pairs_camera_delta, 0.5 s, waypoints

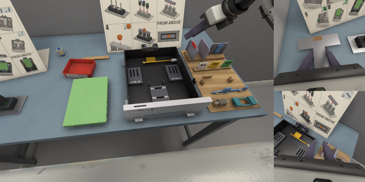R 240 -251 540, -29 5 96, 86 -42 28, 30. L -796 95 457, -6 -1 100, 99 -9 6, 53. Base. Head -6 56. Camera 443, 0 -56 -83

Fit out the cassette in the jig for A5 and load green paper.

R: position x=+33 y=-9 z=+1 rotation rx=+0.1 ry=+11.0 rz=+16.6 | L: position x=+0 y=+0 z=+1 rotation rx=+0.0 ry=+0.2 rz=+0.6 grip=-10 | head pan=+0.8 tilt=-0.2
